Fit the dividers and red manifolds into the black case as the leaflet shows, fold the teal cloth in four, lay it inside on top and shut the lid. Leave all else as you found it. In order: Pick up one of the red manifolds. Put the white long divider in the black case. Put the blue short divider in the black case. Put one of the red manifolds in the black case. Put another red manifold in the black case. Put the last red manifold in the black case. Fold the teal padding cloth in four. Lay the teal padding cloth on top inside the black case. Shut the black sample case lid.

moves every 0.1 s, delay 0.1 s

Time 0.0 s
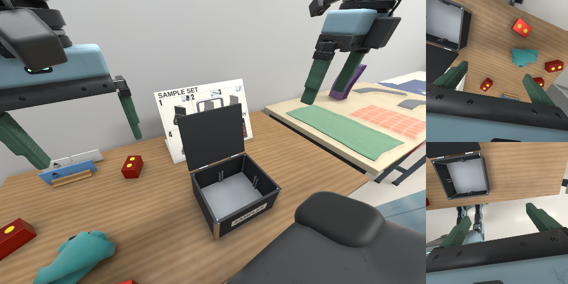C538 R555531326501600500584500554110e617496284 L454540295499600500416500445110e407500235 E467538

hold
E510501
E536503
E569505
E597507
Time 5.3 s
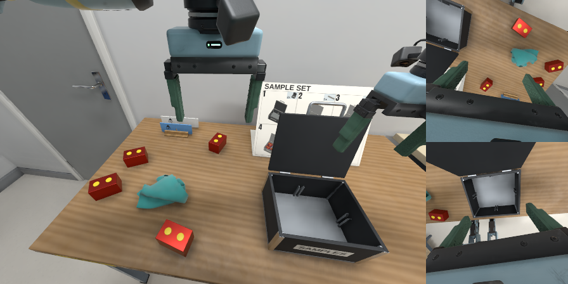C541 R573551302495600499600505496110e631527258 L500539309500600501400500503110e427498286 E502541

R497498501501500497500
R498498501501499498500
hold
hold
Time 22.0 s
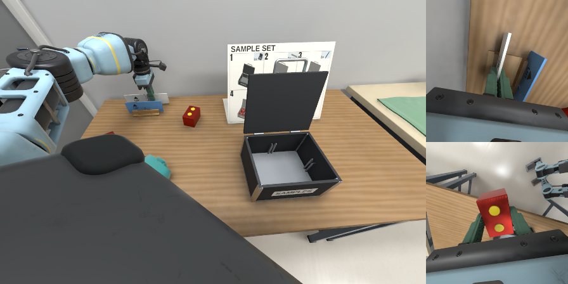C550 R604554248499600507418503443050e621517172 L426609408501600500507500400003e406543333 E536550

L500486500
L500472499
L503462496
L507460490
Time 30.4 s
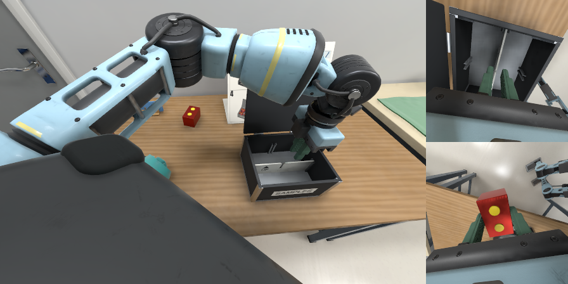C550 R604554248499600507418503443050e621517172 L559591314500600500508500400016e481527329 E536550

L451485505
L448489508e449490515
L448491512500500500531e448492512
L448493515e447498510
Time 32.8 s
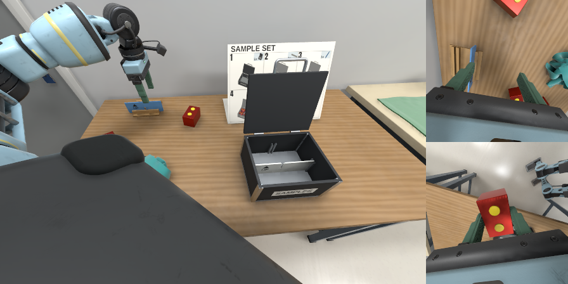C550 R604554248499600507418503443050e621517172 L439582376500600500508500400085e385538320 E536550

L461506536
L471504526e506497505
L487502512e503497502
L499500503501500500500e501498501
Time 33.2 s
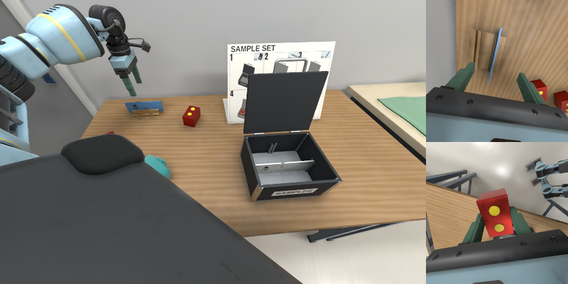C550 R604555249499600507418503443050e621517172 L421585391500600500508500400085e387538322 E536550

Le500500501
L501499500
hold
hold
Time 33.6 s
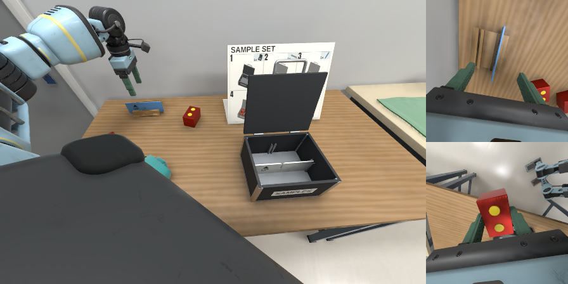C550 R604555249499600507418503443050e621517172 L420585393500600500508500400085e388538322 E536550

L500499500
hold
hold
L501503501500500500463
L507519501
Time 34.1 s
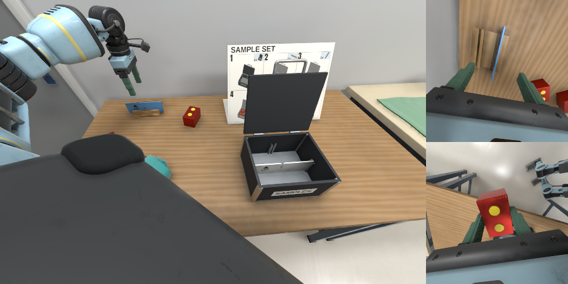C550 R604555249499600507418503443050e621517172 L420585393500600500508500400085e388538322 E536550

L512536501499500499460
L512541501499500499460
L508537501
L504531501
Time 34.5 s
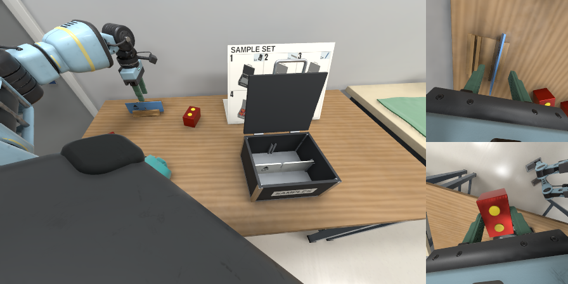C550 R604555249499600507418503443050e621517172 L424598393500600499508499400041e389540324 E536550

L501525500
L500515500
L500505500
hold
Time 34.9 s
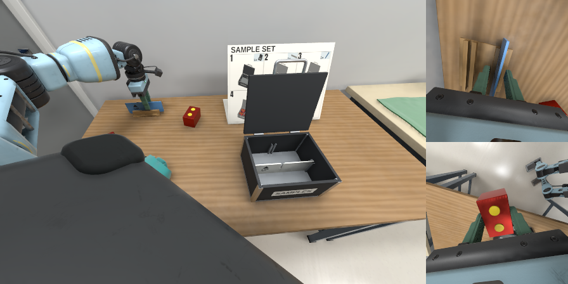C550 R604555249499600507418503443050e621517172 L425609393500600499508499400030e391543324 E536550

L500499500500500500470
hold
L500500500
hold
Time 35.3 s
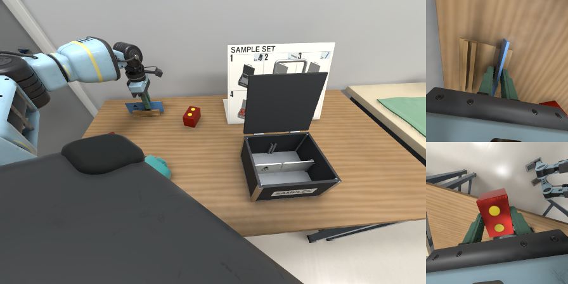C550 R604555249499600507418503443050e621517172 L425609393500600499508499400008e391543325 E536550

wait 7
L499501500
hold
hold
L500489499
L500475499
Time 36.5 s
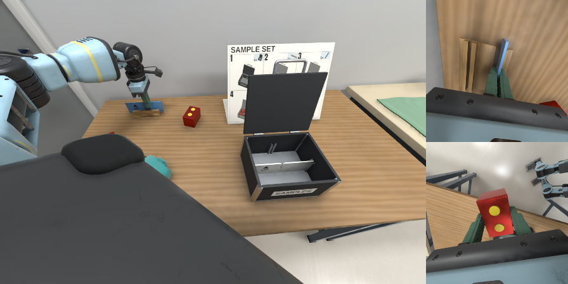C550 R604555249499600507418503443050e621517172 L425609393500600499508499400003e391543325 E536550

L503464498e497490498
L508462494500502500500e497489499
L521471486500506500500e499493499
L534483478500509500500e500496500
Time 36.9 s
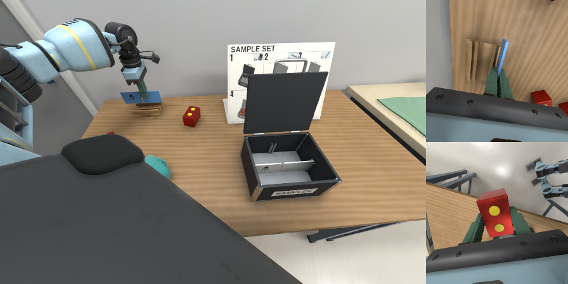C550 R604555248499600507418503443050e621517172 L428593391501600500505500400003e389539323 E536550

L540489473500511500500
L541492470500511500500
L540493469500511500500
L539492469499511500500
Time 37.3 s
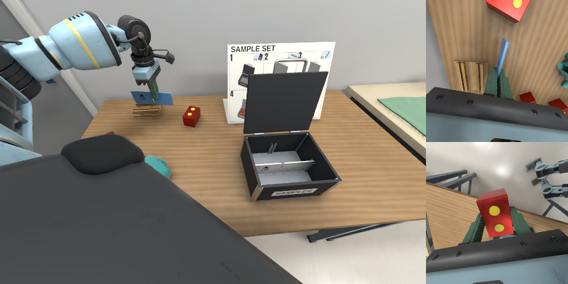C550 R604555249499600507418503443050e621517172 L443589381500600501491501400003e390538324 E536550

L539492468499511500500
Re500500499 L539492467500511500500e511492507
L538492466500511500500e514490508
L537492466499510500500e516491509
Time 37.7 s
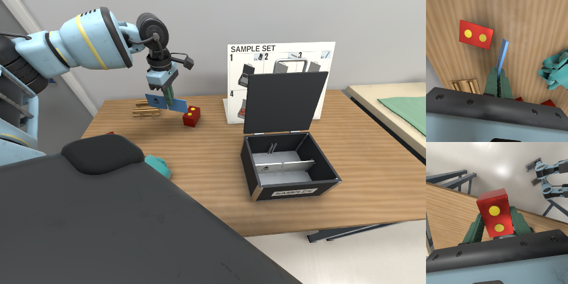C550 R604555249499600507418503443050e621517172 L463585365500600501473500404003e394535326 E536550

L537493466499510500500e519491510
L537492466500511499500
L537492465500511499500
L537493465500511500500
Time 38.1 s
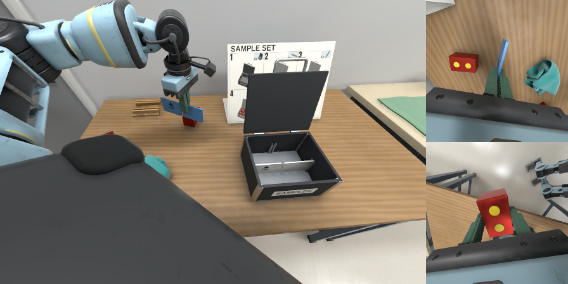C550 R604554248499600507418503443050e621517172 L479581349500600500458500409003e402531331 E536550

L537494465500511500500
L537494466499511500500e534488510
L537493466499512500500e537485508
L538494466500512500500
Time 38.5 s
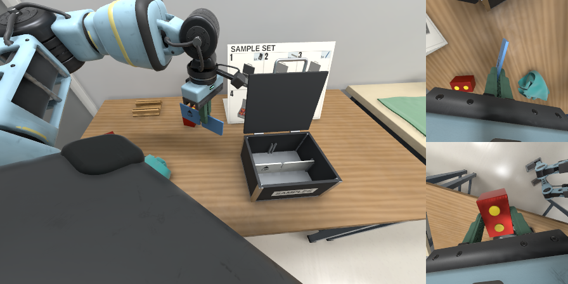C550 R604554249499600507418503443050e621517172 L496579334500600500443500418003e416527336 E536550

L539495467500512499500
L539494468500513499500
L540496469500513500500
L542497471500513500500e548492498
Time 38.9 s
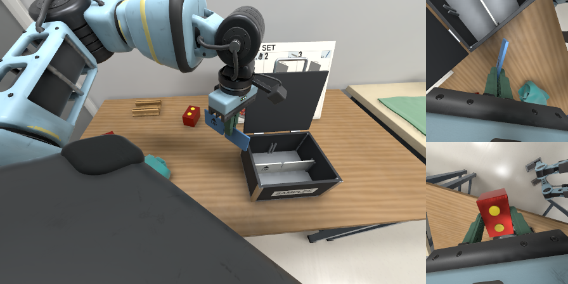C550 R604554248499600507418503443050e621517172 L513576320500600500428500431003e434522338 E536550

L544497474500514499500e549492494
L545498477500516499500e549497492
L546501482500517500500e548501490
L548503488500517500500e548503487
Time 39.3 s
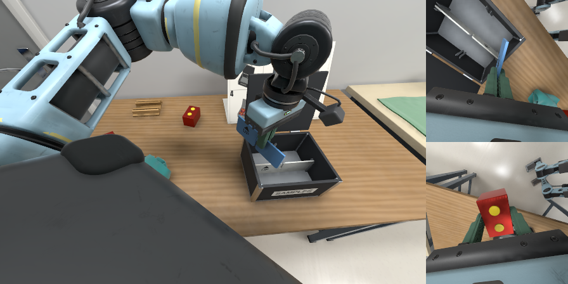C550 R604554248499600507418503443050e621517172 L533575309500600500414500449003e457520336 E536550

L549505497500518499500e545508486
L546507503500518499500e538509486
L528505504500511499500
L509501503
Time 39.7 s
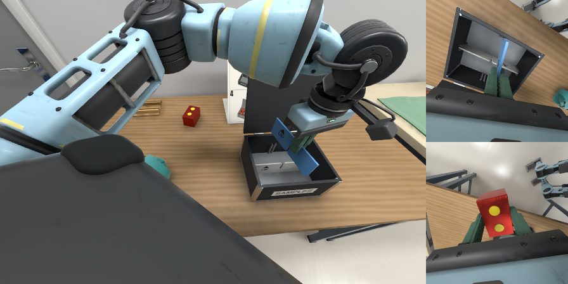C550 R604554248499600507418503443050e621517172 L553578307500600500404499472003e476522330 E536550

L500500502
hold
L500501500
L501507501
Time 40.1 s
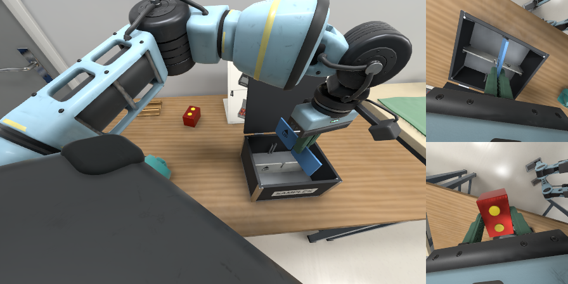C550 R604554248499600507418503443050e621517172 L554578308501600500404501473003e478523329 E536550

L501514502
L501518502
L500519501500502500500
L498519499500508500500
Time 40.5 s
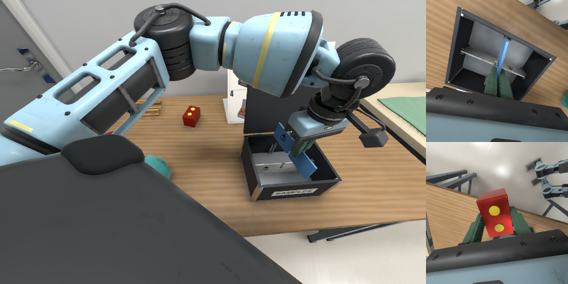C550 R604554248499600507418503443050e621517172 L554584308500600500404500473003e479526330 E536550

L498518499500514500500
L498518500500512500500
L499519500500508500500
L499522500
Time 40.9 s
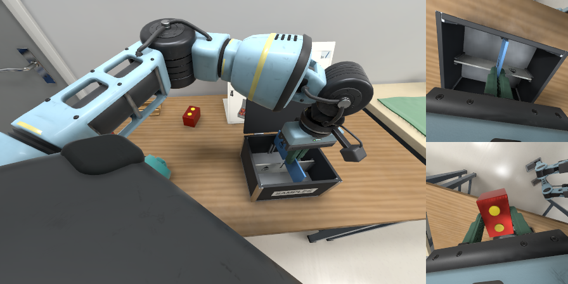C550 R604554248499600507418503443050e621517172 L553593308500600500401500490003e479530331 E536550

L499524501
L500524501
L500523501
L500520501
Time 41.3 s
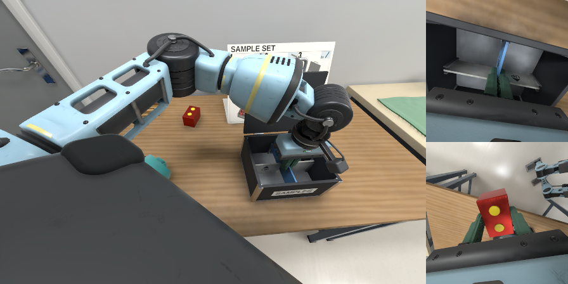C550 R604554248499600507418503443050e621517172 L553603308500600500400500492003e479536331 E536550

L500515500
L500508500
hold
hold
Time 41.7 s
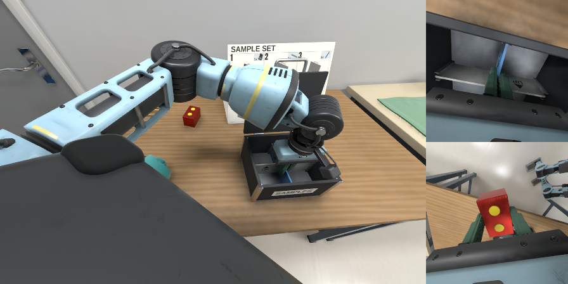C550 R604554249499600507418503443050e621517172 L553607308500600500400500492003e480539331 E536550

L500500500
hold
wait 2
L500500500500500500513
hold
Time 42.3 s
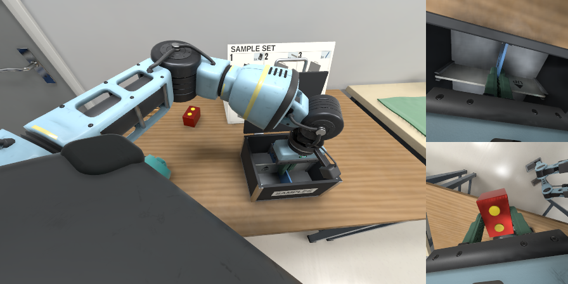C550 R604554248499600507418503443050e621517172 L553607308500600500400500492004e480539331 E536550

hold
L500500500
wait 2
R499499501500499500500 L500499500
R490505514498491499500 L500486500
R479512531496481499500 L500470500
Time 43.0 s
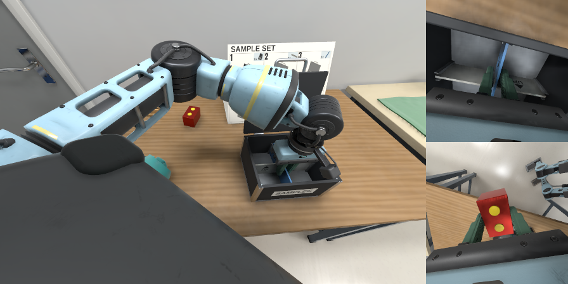C550 R604554249499600507418503443050e621517172 L553607308500600500400500492016e480539331 E536550

R472515541495476499500 L498461501
R471516543496475499500e495491553 L496460502
R472516542497476499500e491493553 L485466503500494500500
R472516541498476500500e488497553 L471476505500485500500
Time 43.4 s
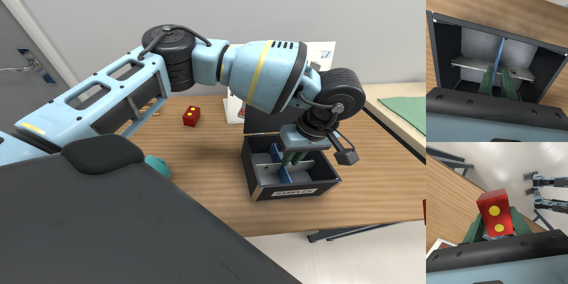C550 R593561264499600500441500419050e620513192 L553592308500600500400500492016e478532331 E536550

R471516543498477500500e486502553 L459486509500479500500
R471516543497478500500e483506553 L452491511500477500500
R471516542497478501500e479506551 L449495511500478501500
R471516542498479501500e476507548 L449497510500478501509
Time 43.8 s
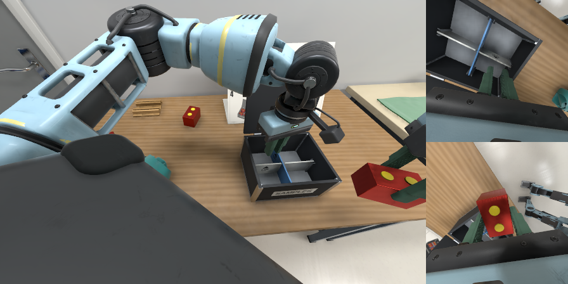C550 R581569283500600496473496404050e614514216 L537585312501600500407501464016e462526336 E536550

R471515542498480501500 L449498509500479501500
R472514540497480501500 L448499510500479501540
R481509527499487500500 L448500510500480501540e446500499
R492502511500495500500 L449500510500480500540e445501495
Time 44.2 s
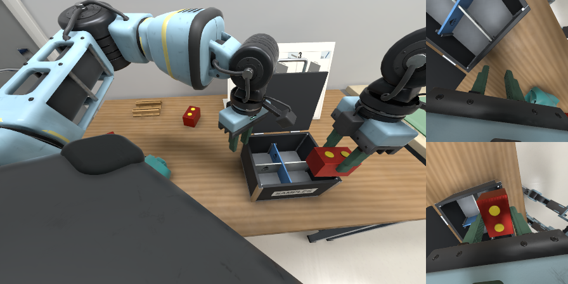C550 R570576299500600492500492400050e602519237 L517584316500600500420500439032e439526339 E536550

L450500509500481500531
L450501509500482501500
L448503509499482501500
R500499500 L449503510499481500500
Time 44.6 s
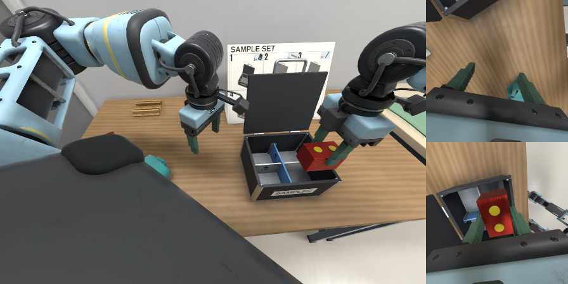C550 R566577304500600491509491401050e600520240 L491584321500600500445500417084e415528336 E536550

L449503509500481501500
L449503508500482501500
L449503509500483501500
L449503510500482501500
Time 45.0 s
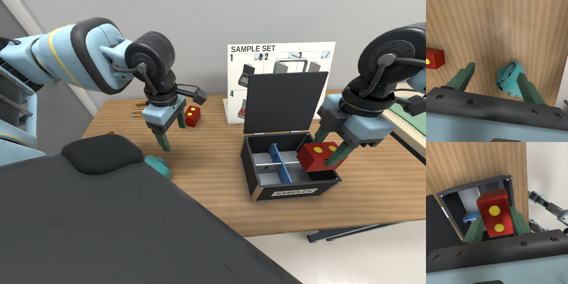C550 R566577304501600491509491401050e600520240 L469585325501600500471500404084e391536324 E536550

L449504509500482500500
L449504508500482500500
L449503509500482501500e471521457
L449503509500482501500e475522458
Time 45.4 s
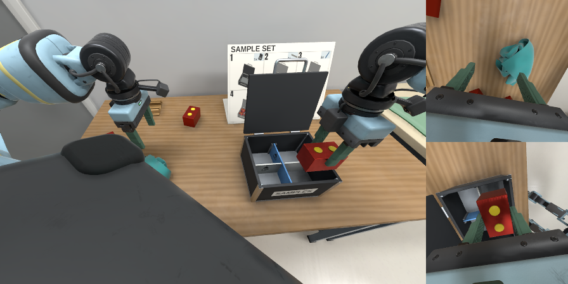C550 R566577304501600491508491401050e600520240 L446586329501600500498500400084e373544306 E536550

L449503509500482501500e479520459
L449503509500482501500e482508460
L449503508500481501500e484497461
Re500500500 L449502509500481501500e487488463
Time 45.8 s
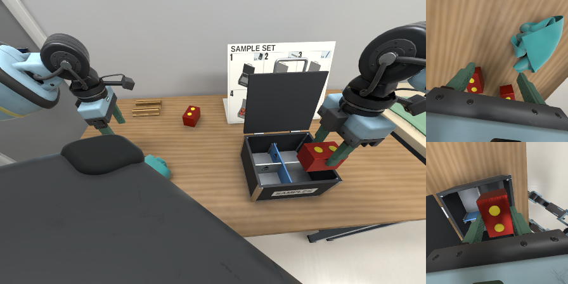C550 R566577304501600491508491401050e600520240 L423588333501600499526499403084e363551287 E536550

L449501509500481500500e489482465
L451500509501482500500e493484471
Re499498500 L467500506501487501500e496494483
L487500502
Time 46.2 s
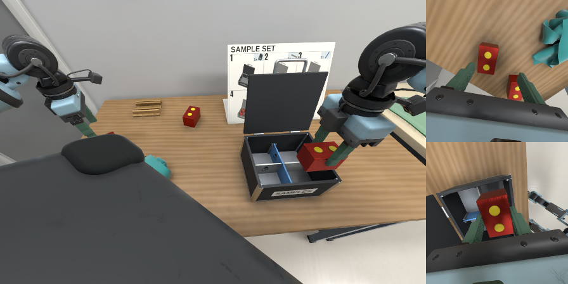C550 R566577304501600491508491401050e600520240 L401588337501600500552499415084e358545272 E536550

hold
hold
hold
hold
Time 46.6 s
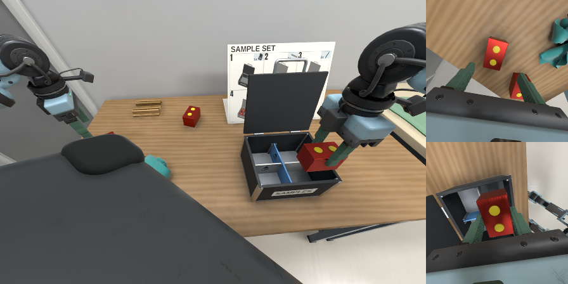C550 R566577304501600491508491401050e600519240 L398589337500600500556500417084e358545271 E536550

hold
R500498500
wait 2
R501511499 L500518504500501499492
R503524498500501500500 L501535508500502499489
R502533499 L501537507
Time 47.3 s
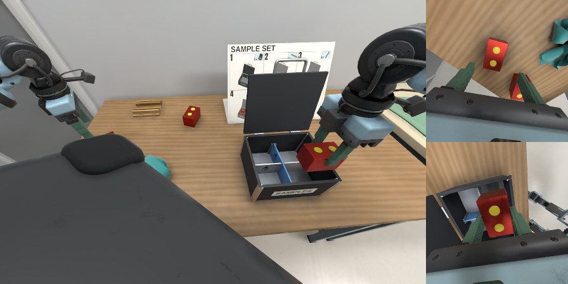C550 R566579304501600491508491401050e600520240 L398592338500600500555500417081e358545272 E536550

R501534500 L501531504500501500500e501503504
R500532499 L500526502e501503504
R500528499 L500522501500500500460e500501502
R500523499 L500513500501500500460e500500500
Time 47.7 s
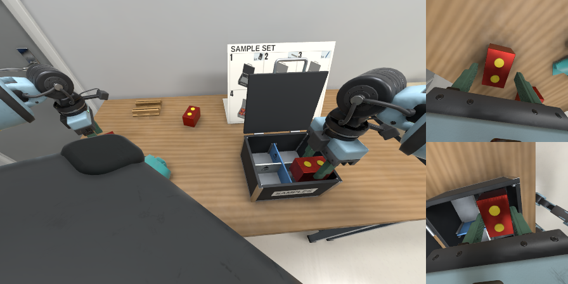C550 R567594303501600491508491401050e602528241 L398606340500600499554499416073e358546273 E536550

R500522499 L500504499500500500460e500503499
R500516500 L500500499500500500490e500502499
R500513500 L500500500500500500490e500501500
R500506500 L500500500500500500490e500498501
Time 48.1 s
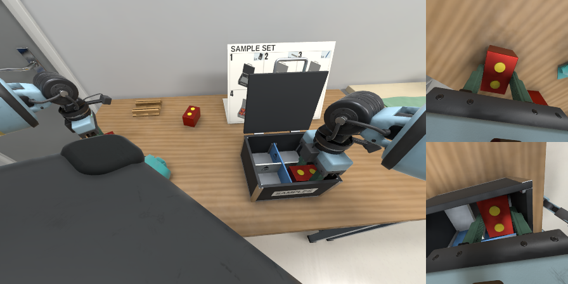C550 R567604303501600491508491401050e602533241 L398609340500600500554500416050e358546273 E536550

hold
hold
hold
hold
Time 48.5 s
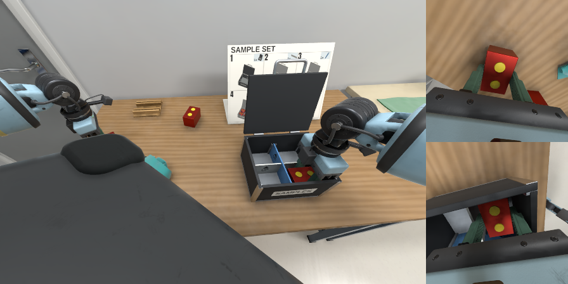C550 R567607303501600492508492401050e602534242 L398610340500600500554500416050e359546274 E536550

hold
R499501500500500500510 L500478500
R499501500500500500503 L501457499e500498499
L511455497500501500500e501499504
R500498499 L523465496500503500500e502500511
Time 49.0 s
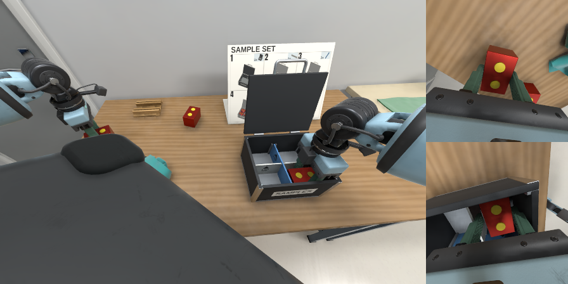C550 R567607303501600492508492401053e602534242 L399599340500600500554500416050e359546273 E536550

R501482500 L537477494500504500500e504500519
R501464499 L547486493500504500500e507499527
R501459497 L551490491500505500500e509498531
R504462493e503478489 L551491490500505500500e512498535
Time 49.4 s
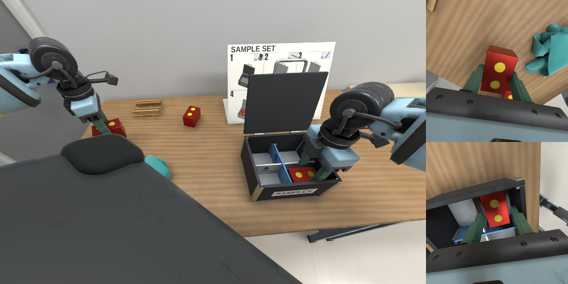C550 R567596303501600492508492401053e602530241 L416590337500600500549500413050e360545281 E536550

R512470482503500500500 L551489490500505500500
R520479470505500500511 L551489490500505499500
R526487462505500501500 L551489489500505500500
R528488460505500501523 L551488490500505500500
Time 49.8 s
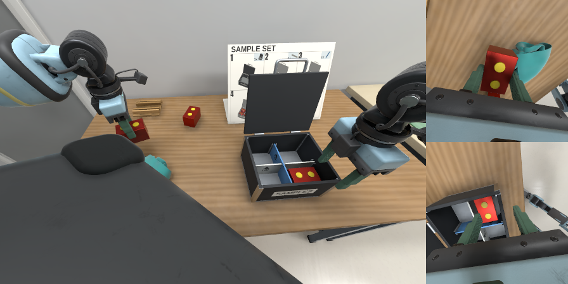C550 R573584294501600497508497400064e609522231 L438586333500600500542500409050e367543298 E536550

R529492459 L551488491500505500500
R530493459e519498451 L550488491500505499500
R531494459e515499452 L550488491500505499500
R531494458e513503450 L551488491500505500500
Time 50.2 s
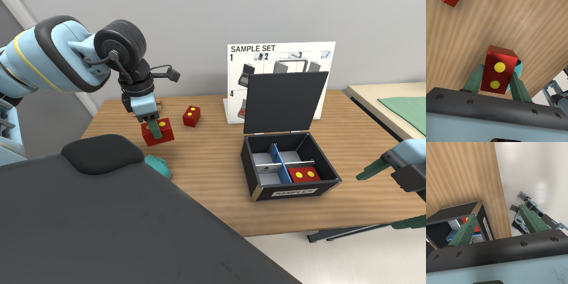C550 R586580275500600501508501400085e619521209 L461581328500600500535500406050e382540317 E536550

R530494458e510506450 L551489491500505500500e550488533
R530494458e507507449 L551490491500505500500
R528492457 L551490492500505499500
R525492459 L551492493500506499500
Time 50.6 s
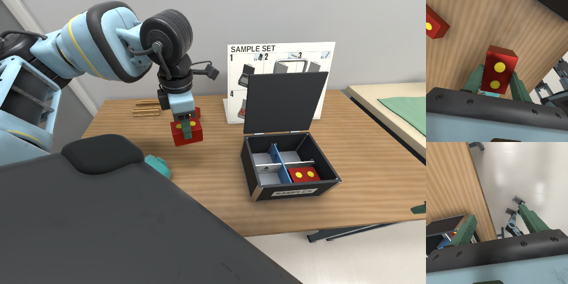C550 R598578259500600501508501400085e624524187 L481577325500600500529500404050e404536332 E536550

R515495475 L551493494501506500500
R505498492 L552494495502505500500
L552496497502505500500e555491506
R499500501 L552498497503505500500e554492502
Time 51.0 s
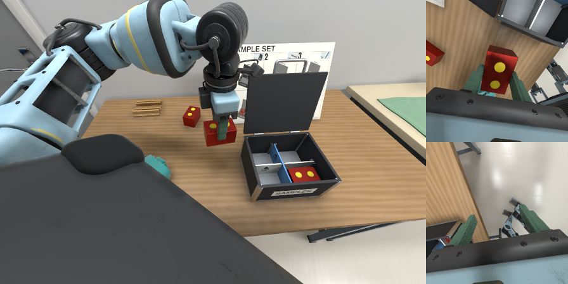C550 R605576248500600500508500400085e624527174 L506575322500600501520501402050e429533340 E536550

L552499498504506500500e553493498
L552501499504506500500
L552503501503505499500
L548505502503504500500
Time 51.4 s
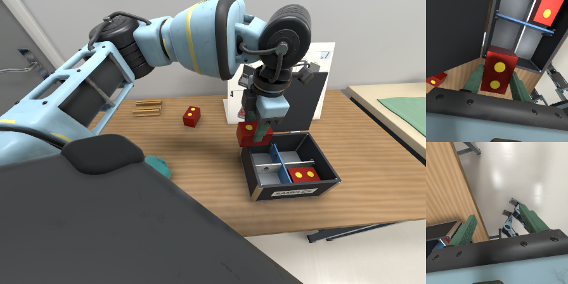C550 R605576248500600500508500400085e624527174 L529576321499600506511506401050e453531339 E536550

L530503502502503500500
hold
L499498501
hold
